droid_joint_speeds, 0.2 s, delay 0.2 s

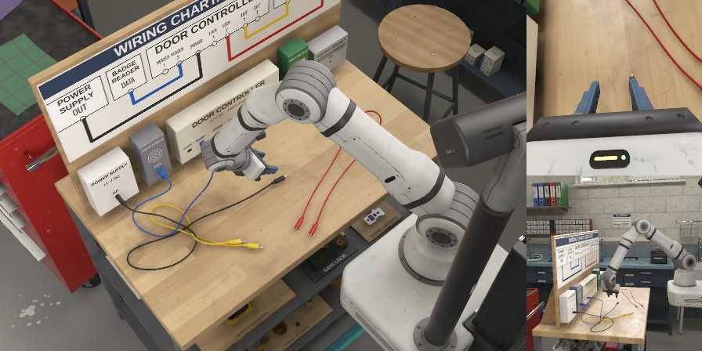R joints -27 48 102 -44 59 -25, 546 95 65, 2 -66 -75, -100 5 -7, 46. Torso joints 580. Base. Camera -303 753 1517, 46 -35 -81, -63 -77 -3

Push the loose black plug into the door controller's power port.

[-0.02, 0.19, -0.09, 0.04, 0.27, 0.13, 0.58, 0.001, 0.000, 0.000, 0.00]
